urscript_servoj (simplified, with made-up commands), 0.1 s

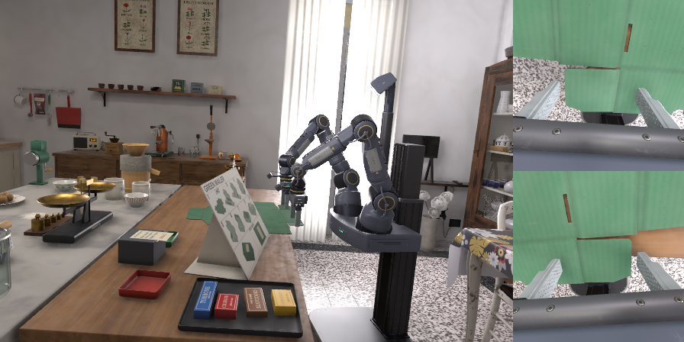R joints -7 27 8 111 -26 50 37, 415 -130 25, 0 7 -100, -7 -100 -7, 100. L joints -11 28 0 107 -21 50 21, 435 147 26, 0 -6 -100, -7 -100 6, 100. Torso joints 460. Base. Camera 866 1660 463, -16 -98 -15, -99 15 6
right: servoj([-0.1274, 0.4700, 0.1427, 1.9313, -0.4526, 0.8659, 0.6439])
right: rq_move(24)
left: servoj([-0.1962, 0.4893, -0.0050, 1.8634, -0.3715, 0.8812, 0.3749])
left: rq_move(22)
set_torso([0.460])
set_base([0.000, 0.000, 0.0000])

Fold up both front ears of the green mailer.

right: servoj([-0.1219, 0.4805, 0.1352, 1.9430, -0.4617, 0.8407, 0.6449])
left: servoj([-0.1897, 0.4993, -0.0102, 1.8755, -0.3767, 0.8552, 0.3746])
set_base([0.000, 0.000, 0.0003])
